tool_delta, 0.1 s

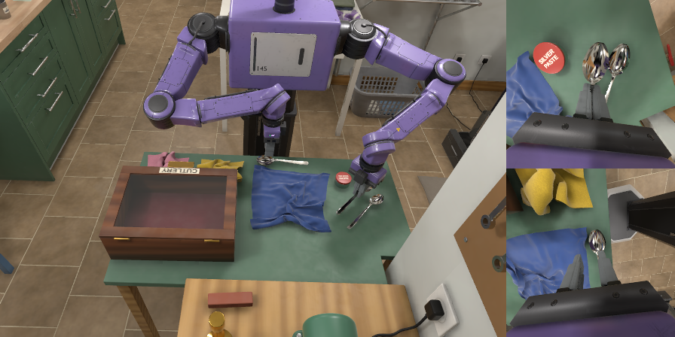R 87 843 872, -1 100 0, 0 0 100, 29. L 374 871 717, 0 100 0, 69 0 -73, 6. Base. Camera 931, 3 73 68, 100 -4 0

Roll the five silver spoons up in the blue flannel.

R500500500 L503503501500500499497 B500500500
